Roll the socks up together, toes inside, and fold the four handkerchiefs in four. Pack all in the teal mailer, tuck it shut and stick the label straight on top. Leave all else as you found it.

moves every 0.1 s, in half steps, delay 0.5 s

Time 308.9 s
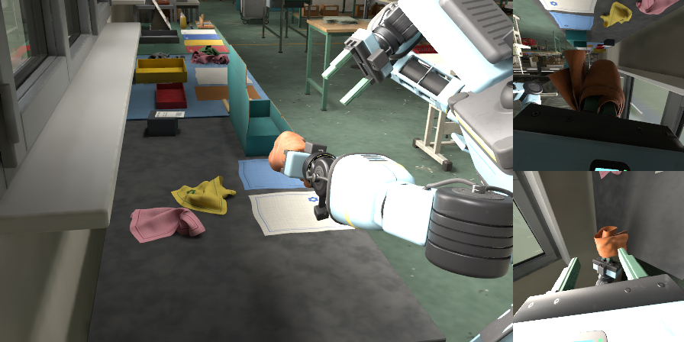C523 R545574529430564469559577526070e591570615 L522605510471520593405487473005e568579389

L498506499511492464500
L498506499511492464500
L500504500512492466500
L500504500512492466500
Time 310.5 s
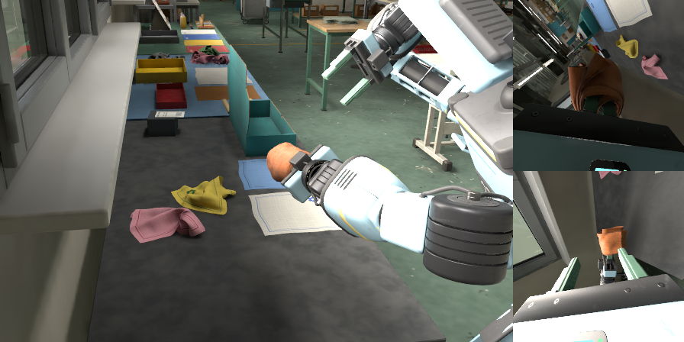C523 R545574529430564469559577526070e591570615 L522608510471521593430562464005e567582389

R481550492498498477500 L504528499
R483548493498500477500 L507528498498502499500
R486548492498500479500 L509528498
R484548491498500479505 L507526498
R484550491498498477500 L506528500
R484548491498498477500 L506528500
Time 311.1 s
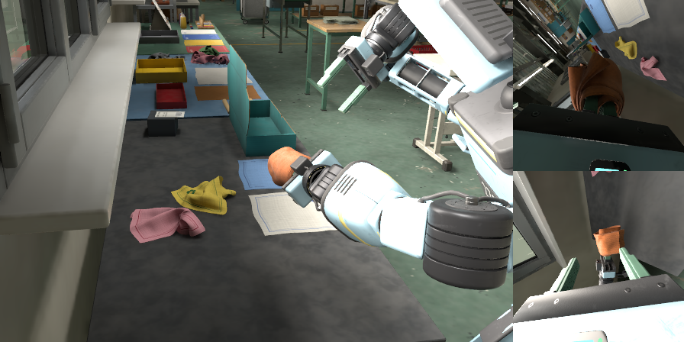C523 R543579528437570468565571526074e590572614 L522611510471521593430562464005e567583389

R486548492498500479500 L506528500499500498500
R485548494498500479504 L507526498
R485548494498498477500 L507526498
R484546491498498477500 L505528497500502500500
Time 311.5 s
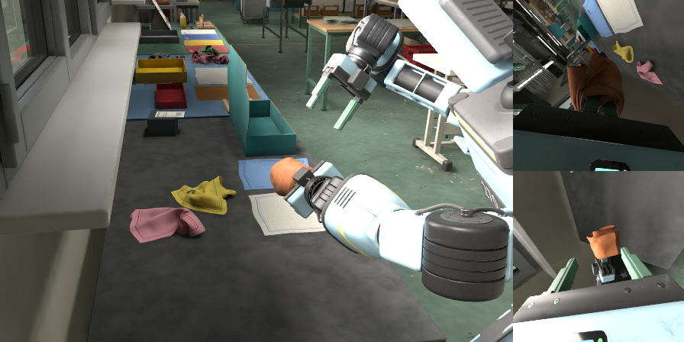C523 R539591526451580466578558526079e585578612 L524618509472522593430562464005e566588388

R484546491498500479500e487516488 L504526499
R486546492498500479505 L506528500
R488546492498500479500 L508526500498500499500
R486544492498498479500 L507526498
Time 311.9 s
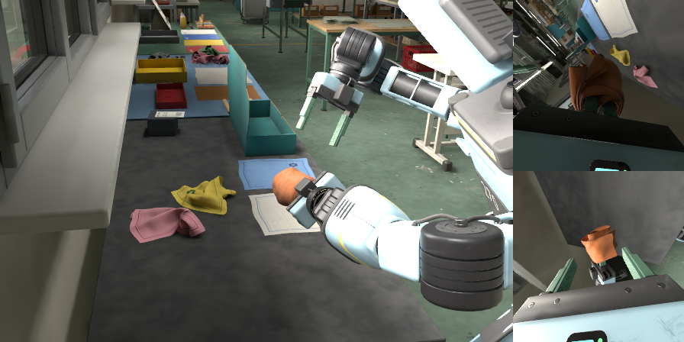C523 R536600525464586465585546526083e582582610 L526623509472523593431562464005e566590388

R484546491498498477500 L505528497
R484546491498500477504 L505528497501502498500
R486546492500500479500 L506526500
R485546494500500479503 L506526500
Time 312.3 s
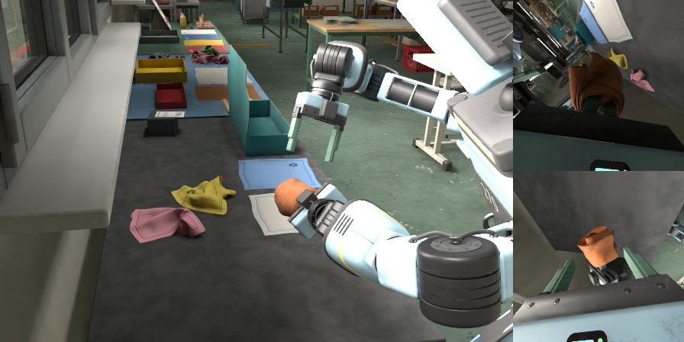C523 R533610523480591463592531525088e579586606 L527629509473523594430562465005e566596388

R486544492498498479500 L506528500498500499500
R488542492498500479500 L506526500
R493526496500500487500 L504516499
hold
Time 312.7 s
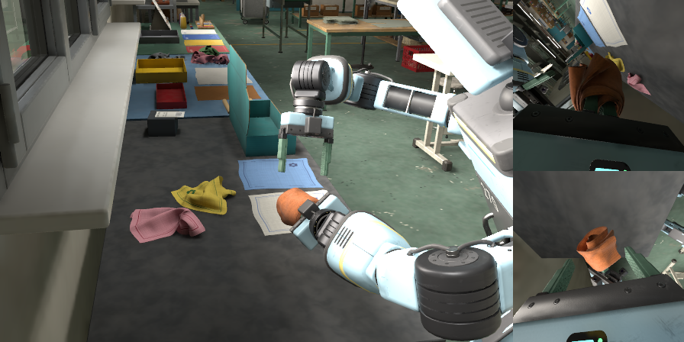C523 R529621521498592462596513526092e574593600 L528636508474524594431563465005e566602387

hold
hold
hold
hold
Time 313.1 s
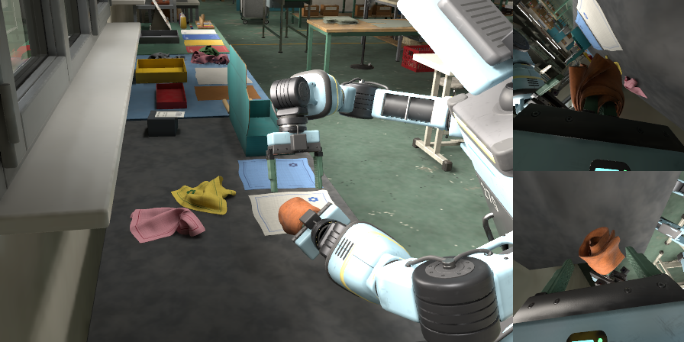C523 R526629519511591461596500526095e571597595 L529641509474524593431563464005e567604387

hold
R500500500
hold
hold
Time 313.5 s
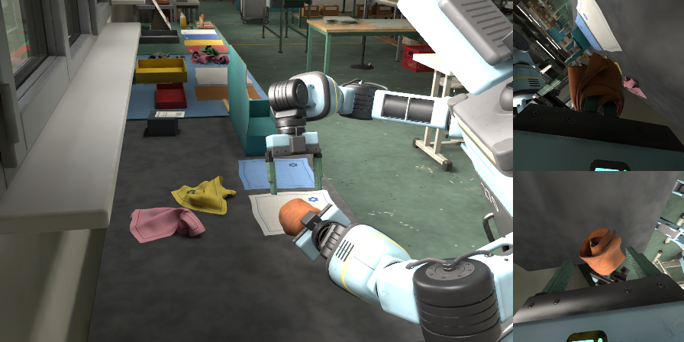C523 R526629519511591461596500527095e571597595 L529641508474524593431563464005e567605387

hold
R500514492
R502528486
R503536484e497512495
R503536484e501510498
R503534484
R503534484
R503536484
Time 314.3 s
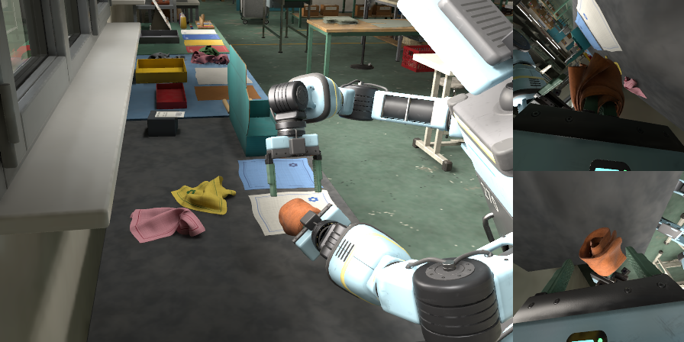C523 R526632518511591461596500526095e571599594 L529641508474524593431563464005e567605387

R502534486
R503532484
R502532486
R503520490
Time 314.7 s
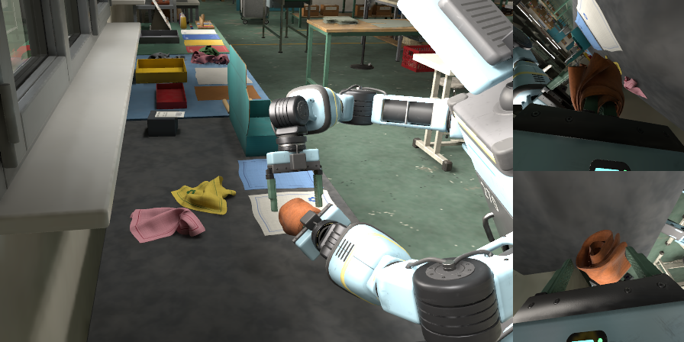C523 R527640514511591461596500527095e570602593 L529641508474524593431563464005e567605387

hold
R500500500
hold
R500500500500500500496
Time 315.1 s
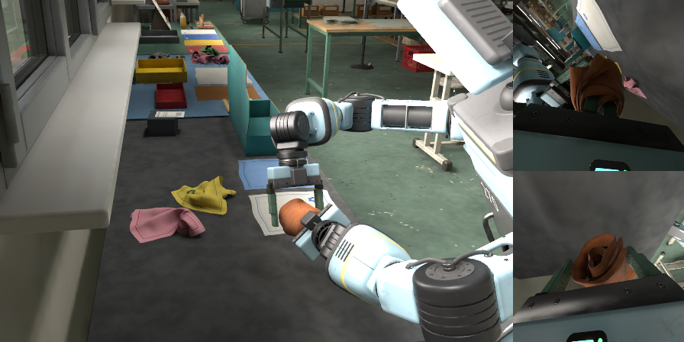C523 R528647511511592461596500527095e570605591 L529641508474524593431563464005e567605387

hold
R500500500500500500496
hold
R499500502500500500496
hold
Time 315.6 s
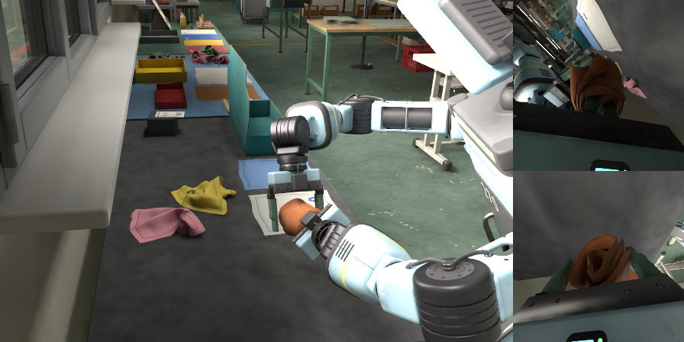C523 R528648510511591461596500526095e570606591 L529641508474524593431563464005e567605387

R500500500500500500496
hold
hold
hold
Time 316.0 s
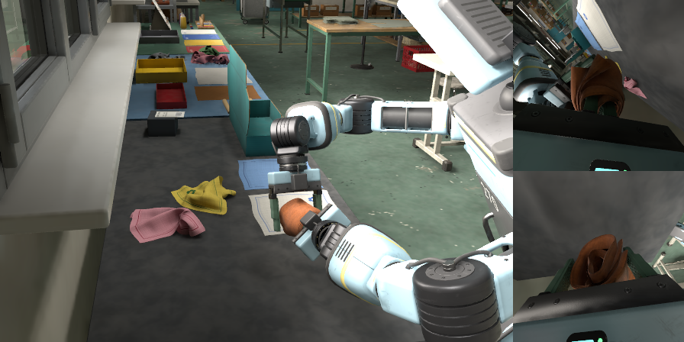C523 R528648510511591461596500526083e570606591 L529641508474524593431563464005e567605387

hold
hold
hold
hold
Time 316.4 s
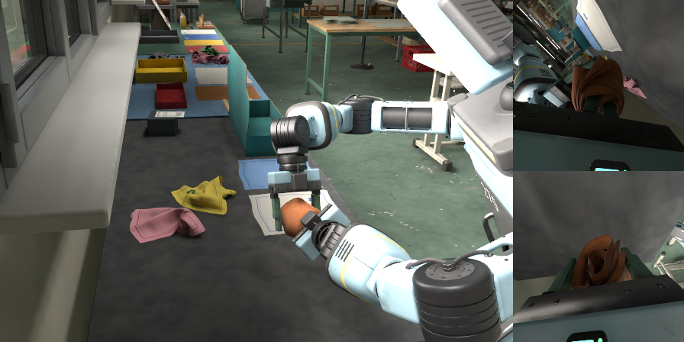C523 R528648511511591461596500527079e570606591 L529641508474524593431563464005e567605387

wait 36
R500500500500500500496
hold
R500500500500500500496
hold
R500500500500500500496
hold
R500500500500500500496
hold
hold
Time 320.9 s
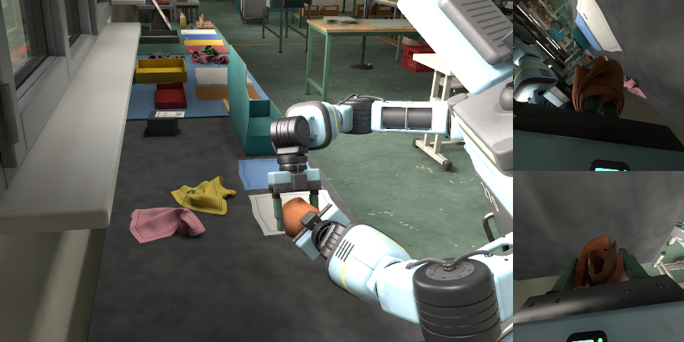C523 R528648511511591461596500527071e570606591 L529641508474524593431563464005e567605387

hold
R500500500500500500496
hold
R500500500500500500496
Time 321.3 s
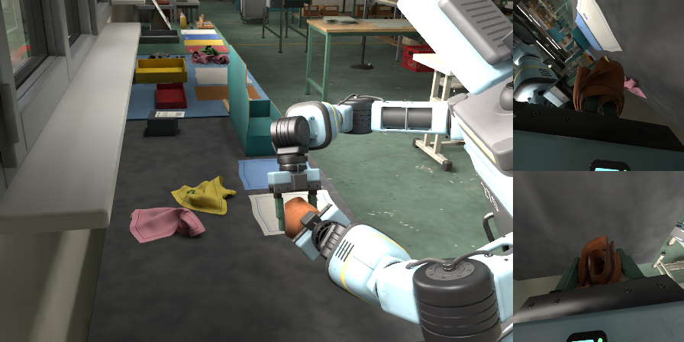C523 R528648511511591461596500527064e570606591 L529641508474524593431563464005e567605387

hold
R500500500500500500496
hold
R498498499500500500496 L502500501500502500500
hold
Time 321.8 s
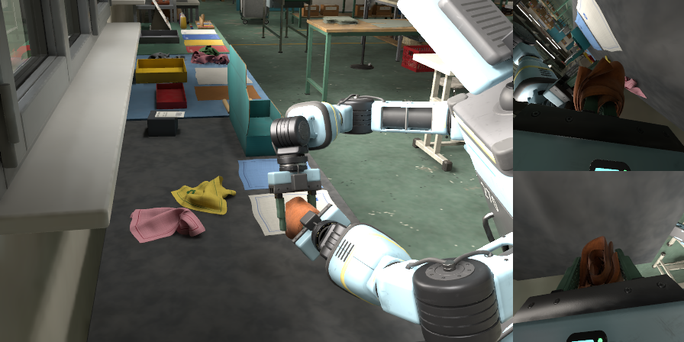C523 R528648511511591461596500527056e570606591 L529641508474524593431563464005e567605387

R498498499500500500497
hold
R498500499498502499496
hold
